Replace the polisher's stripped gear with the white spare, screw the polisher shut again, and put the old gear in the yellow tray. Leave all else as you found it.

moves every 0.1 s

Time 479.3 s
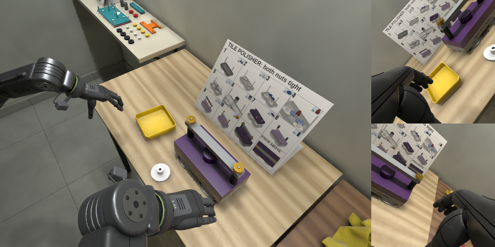C552 R497617286500600500592500538081t513490603i518589604m503589605r489590602l476588586e476577200 L433639373500600500407500462081t513510603i518411604m503410605r489410602l476412586e342623373

R499499499 L499499499
R499498499 L499498499
R499495499e500497501 L499495499e500495500
R500491498e500492500 L499490499e500490500
R500486498e500486500 L499485499e500484500
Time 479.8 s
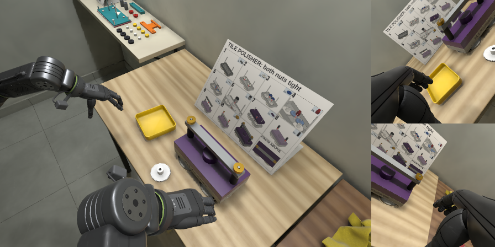C552 R497616286500600500592500538081t513490603i518589604m503589605r489590602l476588586e476576200 L433638374500600500407500462081t513510603i518411604m503410605r489410602l476412586e342622373

R500481498e501481500 L499480498e500479500
R499476498e501476501 L500475498e500474500
R499471499e500472501 L500471498e500470500
R499466499e499470501 L500466499e501466501
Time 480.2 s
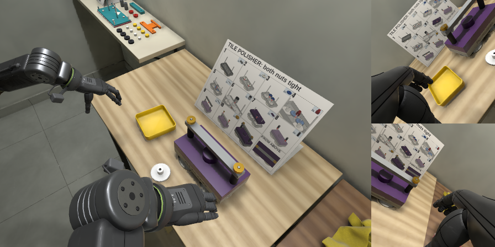C552 R497609286500600500592500538081t513490603i518589604m503589605r489590602l476588586e476569200 L433631373500600500407500462081t513510603i518411604m503410605r489410602l476412586e342615373

R499464499e499470501 L499464499e501465502
R499466499e499471501 L499466499e501467501
R499469498e500472501 L499469499e500469501
R499471498e500472500 L499471498e500470500
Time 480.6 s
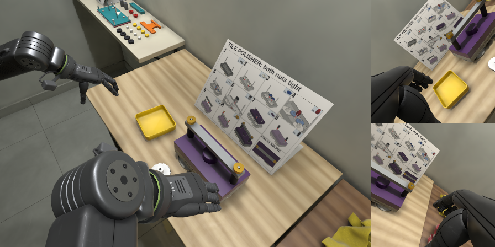C552 R497598286500600500593500538081t513490603i518589604m503589605r489590602l476588586e476559200 L433620374500600500407500462081t513510603i518411604m503410605r489410602l476412586e342605373

R500472498e500472500 L499472498e500471500
R500471499e500472501 L499471498e500471500
R499472499e500473501 L499472499e500471500
R499472499e501474501 L499472499e500471500
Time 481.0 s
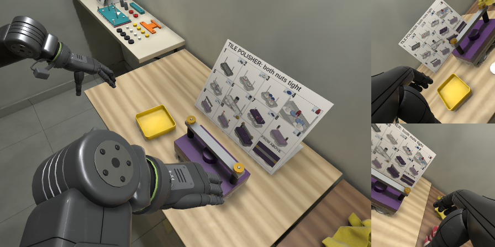C552 R497589286500600500592500538081t513490603i518589604m503589605r489590602l476588586e476550200 L433612373500600500407500462081t513510603i518411604m503410605r489410602l476412586e342596373

R499471498e501473500 L499471499e500470500
R499470498e500471500 L499469498e500469500
R499470498e500471500 L499470498e500469500
R499471498e500471501 L499471498e500470500
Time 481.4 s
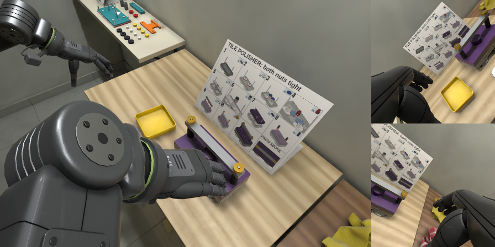C552 R497580286500600500592500538081t513490603i518589604m503589605r489590602l476588586e476541200 L433603373500600500407500462081t513510603i518411604m503410605r489410602l476412586e342587373

R500470499e500471501 L499470499e500469500
R500471499e500472501 L499471499e500470500
R500472499e500473501 L499471499e500470500
R499473498e500474500 L499472498e501472500
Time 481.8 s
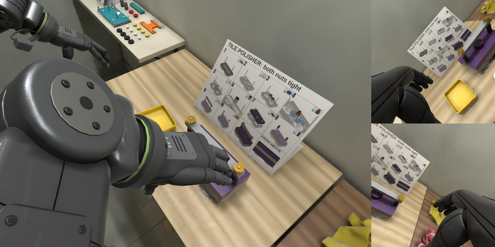C552 R497572286500600500592500538081t513490603i518589604m503589605r489590602l476588586e476532200 L433594374500600500407500462081t513510603i518411604m503410605r489410602l476412586e342578373

R499473498e500474500 L500473498e501472500
R499472498e500473500 L500472498e501471500
R499471498e500472501 L499471499e500470500
R499471498e500472501 L499470499e500470500
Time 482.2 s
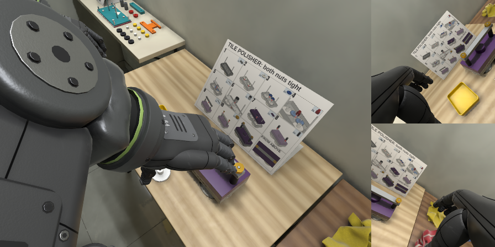C552 R497563286500600500592500538081t513490603i518589604m503589605r489590602l476588586e476524200 L433585373500600500407500462081t513510603i518411604m503410605r489410602l476412586e342570373

R499471498e500473501 L499471499e500470500
R499473498e501474501 L499473498e500472500
R499472499e501473501 L499471498e500470500
R500471499e501471501 L499470498e500469500
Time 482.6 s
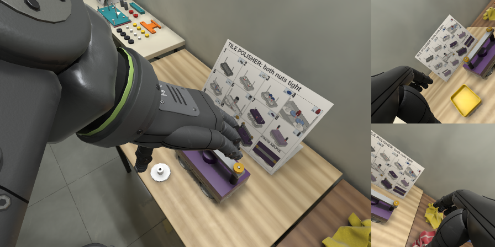C552 R497554286500600500593500538081t513490603i518589604m503589605r489590602l476588586e476515200 L433576374500600500407500462081t513510603i518411604m503410605r489410602l476412586e342561373

R499469499e500470501 L499469498e500468500
R499470498e500471501 L499470498e500469500
R499471498e500472500 L499471498e500470500
R499474498e501473500 L499474499e500472500
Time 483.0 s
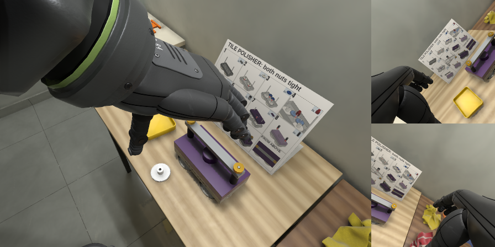C552 R497545286500600500592500538081t513490603i518589604m503589605r489590602l476588586e476506200 L433567373500600500407500462081t513510603i518411604m503410605r489410602l476412586e342552373

R500479498e501476500 L499478499e499475499
R500484498e501481500 L499483499e499481499
R499489498 L499489498
hold
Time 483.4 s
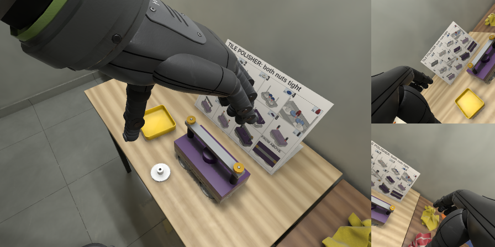C552 R497540286500600500592500538081t513490603i518589604m503589605r489590602l476588586e476499200 L433562374500600500407500462081t513510603i518411604m503410605r489410602l476412586e342546373

hold
hold
hold
hold
B502500501
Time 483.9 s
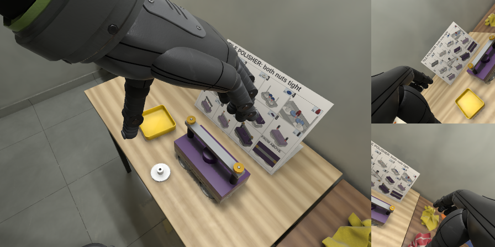C552 R497539286500600500592500538081t513490603i518589604m503589605r489590602l476588586e476499200 L433561374500600500407500462081t513510603i518411604m503410605r489410602l476412586e342545373

B508499506
B518498512
R503501500 B528497519
B537497525
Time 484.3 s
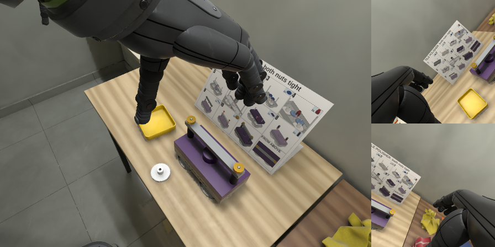C552 R500538291500600500591500541081t513490603i518589604m503589605r489590602l476588586e484499205 L434561377500600500409500459081t513510603i518411604m503410605r489410602l476412586e344545374

B544497530
B549497532
B551496534
B551496535
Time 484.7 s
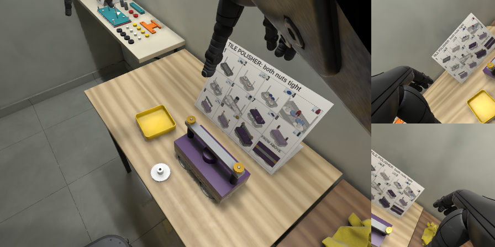C552 R517539311500600500587500549081t513490603i518589604m503589605r489590602l476588586e507499223 L443561390500600500413500451081t513510603i518411604m503410605r489410602l476412586e352545378

B550496534
B546497531
B540497527
B532497522
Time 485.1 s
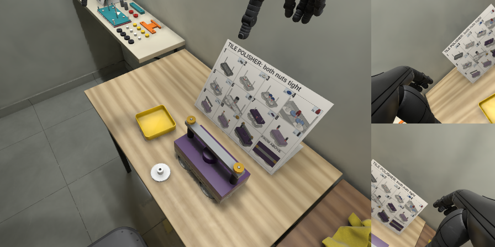C552 R529539331500600500582500557081t513490603i518589604m503589605r489590602l476588586e527499242 L448561402500600500418500443081t513510603i518411604m503410605r489410602l476412586e358546382

B523498516
B513499509
hold
hold
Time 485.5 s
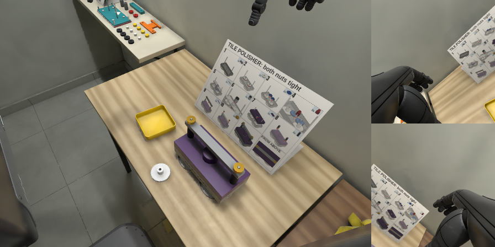C552 R532539338500600500580500560081t513490603i518589604m503589605r489590602l476588586e533498249 L449561407500600500420500440081t513510603i518411604m503410605r489410602l476412586e360546383

hold
hold
hold
hold
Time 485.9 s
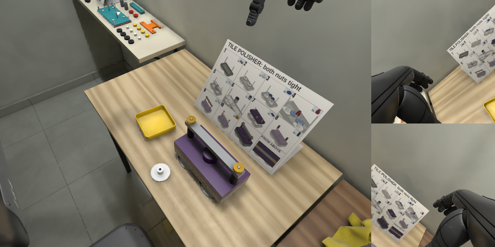C552 R531539337500600500580500560081t513490603i518589604m503589605r489590602l476588586e533499249 L448561406500600500420500440081t513510603i518411604m503410605r489410602l476412586e360545383

Lr500501500
Li501500500r500515501l500505502
Li502500500m501500500r500540492l503528506
Lm502500500r502553468l506550491
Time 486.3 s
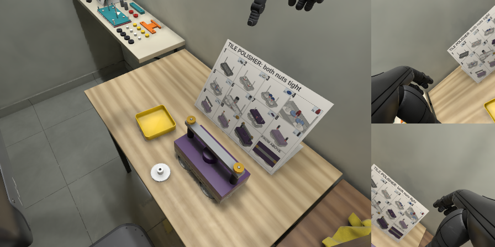C552 R532539337500600500580500560081t513490603i518589604m503589605r489590602l476588586e533499249 L448561406500600500420500440081t513510603i519411604m504410605r489428602l477421589e360545383

Lr502539454l506548467
Ll502527462
Ll501505473
Ll500499492
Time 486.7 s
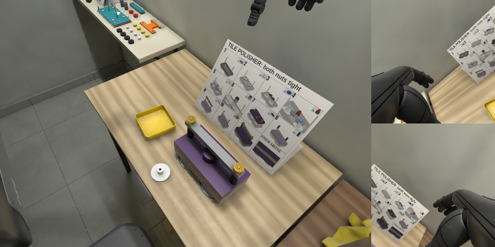C552 R532539337500600500580500560081t513490603i518589604m503589605r489590602l476588586e533499249 L448561406500600500420500440081t513511603i520411604m505410605r491467557l482468554e360545383

Lr500500498l501500498
Rr500499500 Ll501500498
Ri501500500r500485501l500495502 Ll501500498
Ri502500500m501500500r501459492l503472506
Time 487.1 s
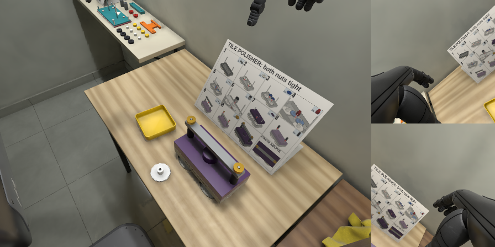C552 R532539337500600500580500560081t513490603i518589604m503589605r489586603l476587586e533499249 L448561406500600500420500440081t513511603i520411604m505410605r491467555l482468551e360545383

Rm502500500r502447467l506450491
Rr502462457l506452467
Rr501485466l501474462
Rr501498485l501494475
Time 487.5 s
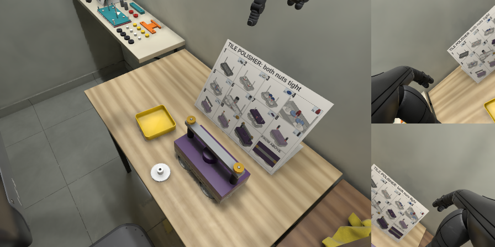C552 R532539337500600500580500560081t513490603i520589604m505589605r491534563l482531561e533499249 L448561406500600500420500440081t513511603i520411604m505410605r491467555l482468551e360545383

Rr500499494l501501490
Rr500500496l501500496
L500500498
L502504498499501499500
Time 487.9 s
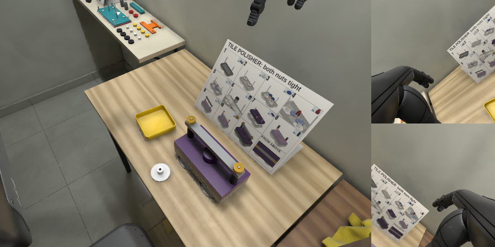C552 R532539337500600500580500560081t513489603i520589604m505589605r492534556l482532551e533499249 L448561406500600500420500440081t513511603i520411604m505410605r491467555l482468551e360545383

Rr500500499 L506510498498503499500e503505501
L511517497496505498500e505511501
L516524495495506498500e509516502
L523531492493508497500e513519503
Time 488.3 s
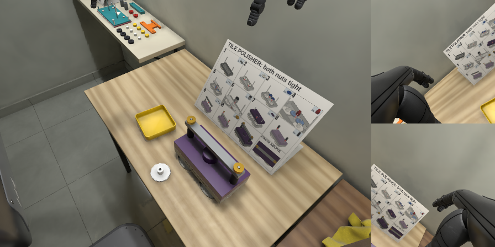C552 R532539337500600500580500560081t513489603i520589604m505589605r492534556l482532551e533499249 L451566406501600496417499444081t513511603i520411604m505410605r491467555l482468551e361548384

L530537489492511496500e518523504
L537542484492514495500e522526504
L544545478493516494500e528527505
L551547471494519494500e534526506
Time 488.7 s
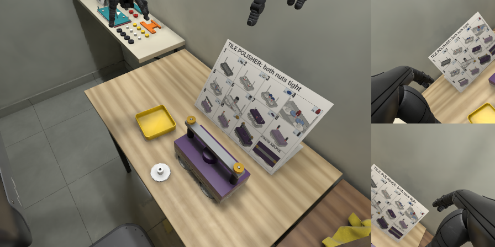C552 R532539337500600500580500560081t513489603i520589604m505589605r492533556l482532551e533499249 L462578402504599487411498455081t513511603i520411604m505410605r491467555l482468551e368555385

L556548463495521494500e539525507
L559548457496523495500e544520509
L559546452499524496500e548516509
L557543449501525496500e550509510
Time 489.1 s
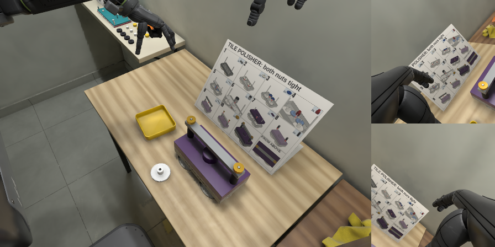C552 R532539337500600500580500560081t513489603i520589604m505589605r492533556l482532551e533499249 L479594390505598481403500478081t513511603i520411604m505410605r491467555l482468551e381562387

L552540449504526497500e550504509
L546538451506525497500e549498509
L538535456509524498500e547494508
L531532462510523499500e544491507
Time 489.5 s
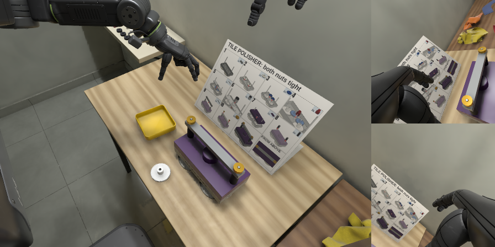C552 R532539337500600500580500560081t513489603i520589604m505589605r492533556l482532551e533499249 L495606375502599485400503505081t513511603i520411604m505410605r491467555l482468551e396562390

R499499498 L524528469510520500500e539489506
L518523476510518500500e534488504
L512519483509514500500e528488503
L508514488508511500500e521490502
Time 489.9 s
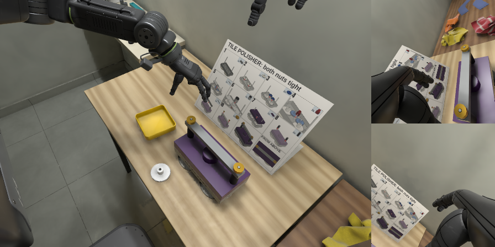C552 R532539337500600500580500560081t513489603i520589604m505589605r492533556l482532551e533498249 L501615367500600495403501525081t513511603i520411604m505410605r491467555l482468551e407559391

L504509493505507500500e515494501
L502505496503504500500e509496501
hold
hold
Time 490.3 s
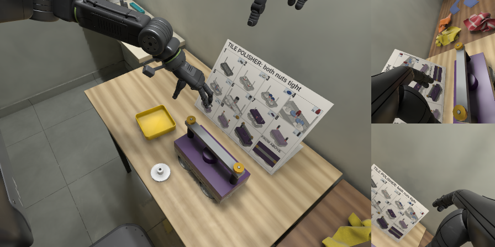C552 R532539337500600500580500560081t513489603i520589604m505589605r492533556l482532551e533499249 L503617366500600500405500531081t513511603i520411604m505410605r491467555l482468551e410557392

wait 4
L499499498
L498498497
hold
hold
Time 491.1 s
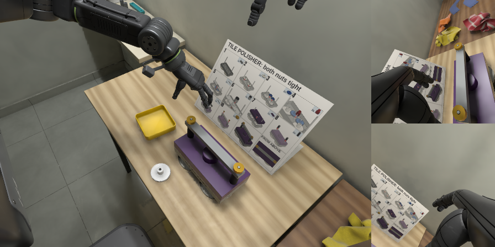C552 R532539337500600500580500560081t513489603i520589604m505589605r492533556l482532551e533499249 L502617365500600500405500531081t513511603i520411604m505410605r491467555l482468551e410557392

hold
hold
R499500499
R496503499501500503500
R490509501502501510500
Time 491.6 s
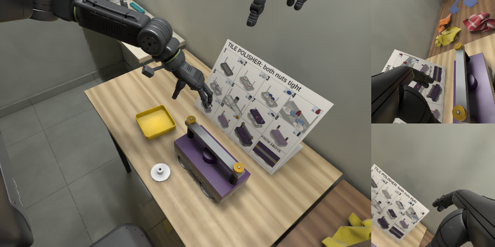C552 R531539337498600500580501560081t513489603i520589604m505589605r492533556l482532551e533499249 L502617365500600500405500531081t513511603i520411604m505410605r491467555l482468551e410557392

R481516502504503519500e504509500
R471523504505506529500e505512500
R461527506507510540500e507517499
R452527508507515551500e509523499
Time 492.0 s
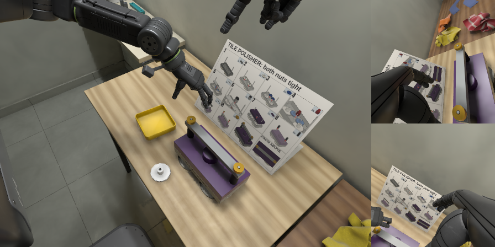C552 R521547339468594507580523555081t513489603i520589604m505589605r492533556l482532551e534502249 L502617365500600500405500531081t513511603i520411604m505410605r491467555l482468551e410557392

R445522510507521561500e510528498
R442514513506528571500e511533497
R446502517503535579500e511537495
R457491521498543587500e511542492
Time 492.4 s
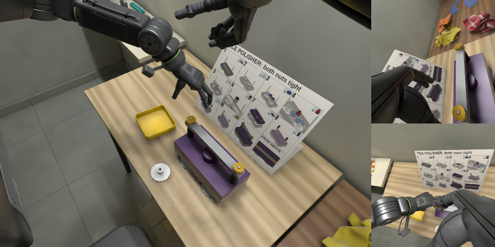C552 R502550345417547531556574537081t513489603i520589604m505589605r492533556l482532550e538511247 L502617365500600500405500531081t513511603i520411604m505410605r491467555l482468551e410557392

R476483526492549594500e509543492
R500481530485555599500e508547490
R528489531478559603500e506548487 Le502499500
R553505528471561605500e504550486
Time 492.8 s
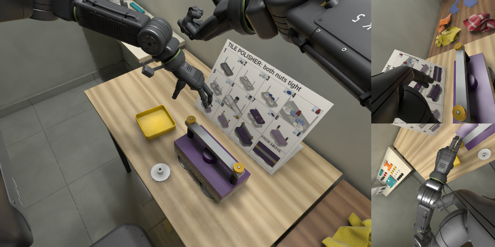C552 R502542356443472577471595513081t513489603i520589604m505589605r492533556l482532550e540524245 L502617365500600500405500531081t513511603i520411604m505410605r491467555l482468551e410557392

R572529521466562606500e502549483 Le502501499
R581557510461561606500e500547481
R580583495459560605500e497547481
R569604480457559601500
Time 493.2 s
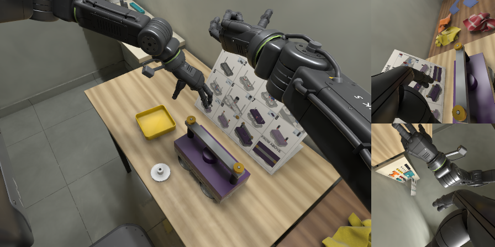C552 R530559361532495595408524532081t513489603i520589604m505589605r492533556l482532550e541538239 L502617365500600500405500531081t513511603i520411604m505410605r491467555l482468551e410557392

R552617464456557596500
R533620451457554588500e493535480 L499500499
R519609441459551578500e493530479
R508590436460546566500e493524479
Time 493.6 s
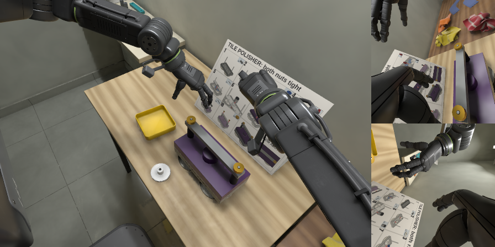C552 R542597345544573553447474581081t513489603i520589604m505589605r492533556l482532550e538550233 L502617365500600500405500531081t513511603i520411604m505410605r491467555l482468551e410557392

R501568435463540554500e495514481
R494549440466532544500e496509482
R489535447471525535500e497505485
R487523458477518527500e497505489
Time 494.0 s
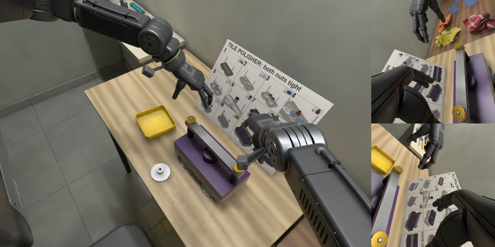C552 R540615325512599511489490599081t513489603i520589604m505589605r492533556l482532550e537554226 L502617365500600500405500531081t513511603i520411604m505410605r491467555l482468551e410557392

R489514470484512518500
R493507482
R496503491495503505500
hold
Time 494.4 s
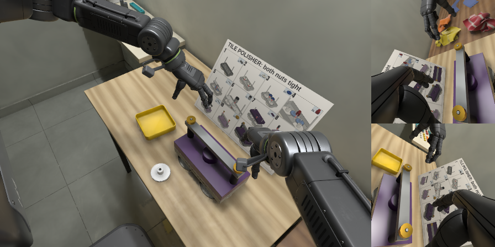C552 R537617319500600500497500600081t513489603i520589604m505589605r492533556l482532550e536554224 L502617365500600500405500531081t513511603i520411604m505410605r491467555l482468551e410557392

hold
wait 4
R498498499
hold
hold
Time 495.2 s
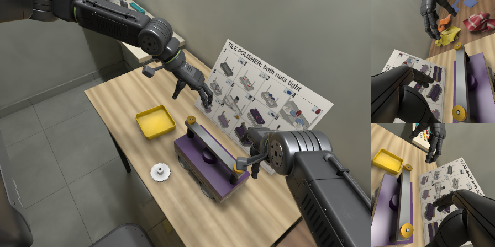C552 R537617319500600500497500600081t513489603i520589604m505589605r492533556l482532550e536554224 L502617365500600500405500531081t513511603i520411604m505410605r491467555l482468551e410557392

hold
R499500499500502500500i500499501 L499501499500502500500i500501501
R498505500500513500500t500506501i500491501m500494500 L499508499500512500500t500494501i500509501m500506500
R497510501500525500500t500511501i500486501m500488500 L500517499500523500500t500489501i500514501m500512500
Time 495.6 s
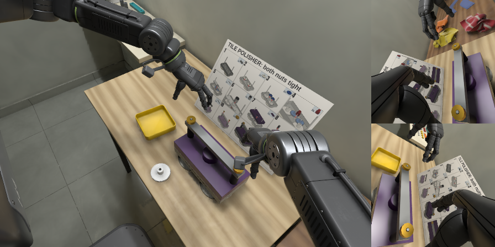C552 R537618319500600500504500600080t513493604i520583606m505586605r492533556l482532550e536555224 L502618365500600500407500537079t513507604i520417606m505414605r491467555l482468551e410557392

R496514502500534500500t500511501m500488500 L500524498501531500500t500489501m500512500
R496516503501539499500t500512500i500490499m500488500 L501527498500535500500t500488500i500510499m500512500
R496516503501541499500t500512500i500490500m500488500 L500528498500537500500t500488500i500510500m500512500
R496517503501542499500t500506500i500495500m500495500 L501526498500536499500t500494500i500505500m500507500
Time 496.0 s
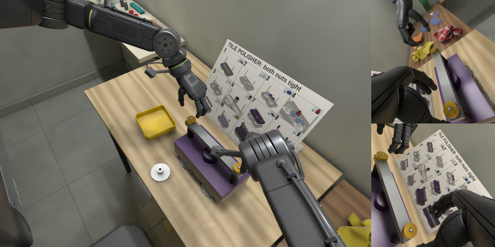C552 R536623320499600499543501590050t513508605i520569605m505570605r492533556l482532550e533562225 L503627365499600500427499568050t513492605i520431605m505430605r491467555l482468551e416560389

R496517503501542499500t500506500i500496500m500495500 L500519498500526499500t500494500i500504500m500505500
R496517503501542499500t500506500i500497500l500500499 L500510498500515499500t500494500i500503500
R496516503501543499500t501523496i499489499m500489498r500501498l500500498e484529527 Lt501476496i499512499m500511498r500499498l500500498
R496515503500541499500t500501500i500499500m500499500r500501500l500501500 Lt500499500i500501500m500501500r500499500l500500499
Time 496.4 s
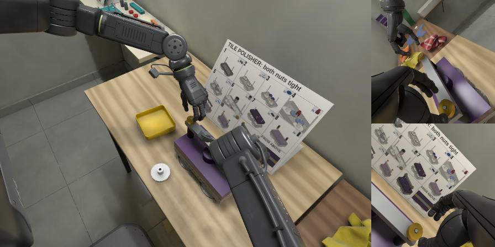C552 R535628321499600500579500562029t513521603i519562605m505563604r492534555l482533549e528572230 L503631365500600500440500580028t513478603i519439605m505437605r491466554l482468550e421564387

R496511502500530499500m500501500r500500501 Lm500499500
R497507501l500500501 Lr500500501
hold
Ri500501500
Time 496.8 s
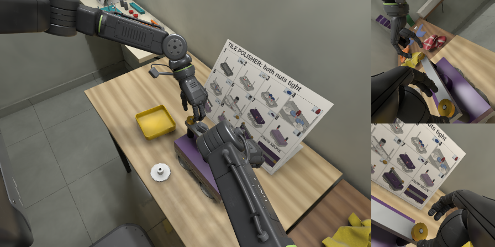C552 R534631322500600500589500545042t513512605i520566605m505567605r492534556l482533550e525577236 L503631365500600500441500580041t513488605i520434605m505433605r491466555l482468550e421564387

Li500499500
hold
R499501499 L499501499
R499509499 L498509499
R500517499 L498517499
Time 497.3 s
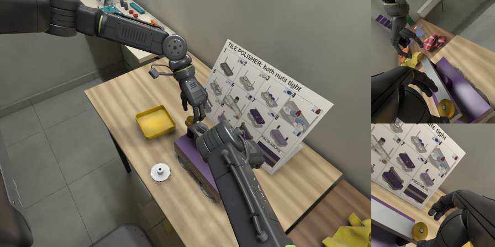C552 R534632322500600500589500545042t513512605i520566605m505567605r492534556l482533550e525577236 L503632365500600500441500580042t513488605i520434605m505433605r491466555l482468550e421564386

R500521499 L498521499
R500520499 L499519499
R499513499 L499513499
hold
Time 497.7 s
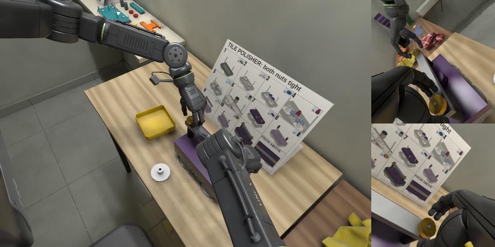C552 R534638322500600500590500545042t513512605i520566605m505567605r492534556l482533550e523580236 L503638365500600500441500580042t513488605i520433605m505433605r491466555l482468550e422567384

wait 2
R499500499
hold
Rt500503500i500497500m500498500 Lt500497500i500503500m500502500
R500499500t500509500i500492500m500492500 L499498499500501500500t500495500i500508500m500508500
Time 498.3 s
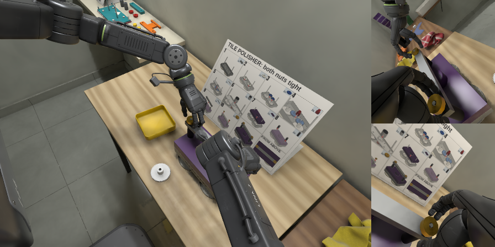C552 R534639322500600500589500545041t513512605i520566605m505567605r492534556l482533550e523580236 L503638365500600500441500580041t513488605i520434605m505434605r491466555l482468550e422568384

R500499500500501500500t500512500i500489500m500488500 Lt500495500i500505500m500510500
Rt500507499i500497500m500497500r500500499 Lt500495500i500505500m500505500
R500499499500500500500t502523492i499489497m500490496r500500498l501500498 Lt500496500i500504500m500504500
Rt505539480i498480492m499482491r500500497 Lt500496500m500499500
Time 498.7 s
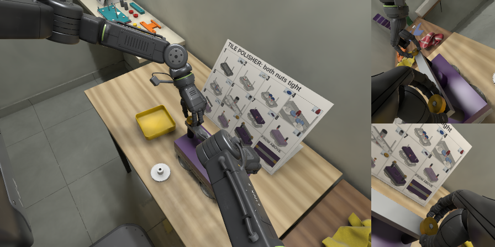C552 R534639322500600500590500544024t513522604i520558605m505559605r492534555l482533550e523580237 L503638365500600500441500581028t513482605i520441605m505441605r491466555l482468550e422568384

R500498499500498500500t507546470i497474489m499476488 Lt500499500i501500500m500501500
R500498499500489500500r500500498l501500498 Lt501487497i500505499m500507498r500500499l500499499
R500498500500478500500t507546469i495473488m500476488r500500498 Lt502473490i499513496m499514494r500500497l501499498
R500498500500469500500t506544472i495474489m502479490r500500498l500500498e513482486 Lt503467485i498517494m499518492
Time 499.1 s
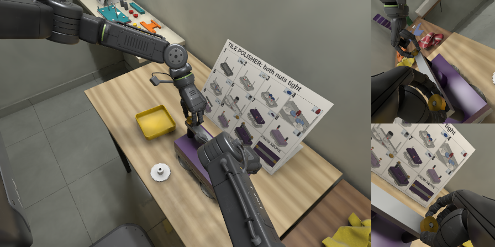C552 R534639322500600500585500552019t514524604i522557605m502555604r492534552l483533547e524579235 L503638365500600500441500581023t513478604i520443605m505442605r491466554l482467549e422568384

R500498500500467500500t504540477i495477491m502482492r500500498l500500498 Lt502474489i498514495m499515493l501500498
R499498500500475500500t502535482i496481493m501485493r500500498l500500498 Lt501477492i498512497m500515495r500500498l500500498
R499498500501485500500t501528488i497485495m501488495r500500498 Lr500500498
Rt501520493i495489497m501492497r500500498l500501498 Lt501478492i498510497m501513496r500500498l500500498
